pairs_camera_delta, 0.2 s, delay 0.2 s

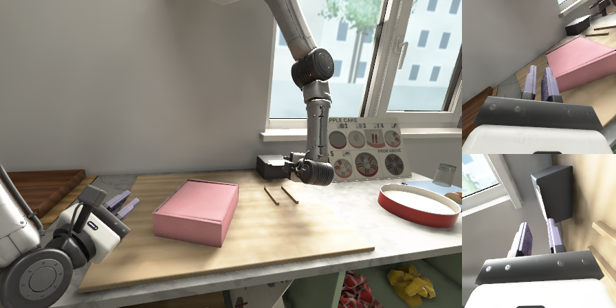R 218 37 801, -20 -12 97, -9 99 10, 30. L -211 99 427, 29 -37 88, 75 67 3, 13. Base. Camera 378, 3 -96 -29

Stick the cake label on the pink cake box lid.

R: position x=-3 y=+5 z=+16 rotation rx=-0.5 ry=+0.0 rz=-0.2 | L: position x=+0 y=+0 z=+0 | base forward=+0 left=+0 turn_left=+0.0
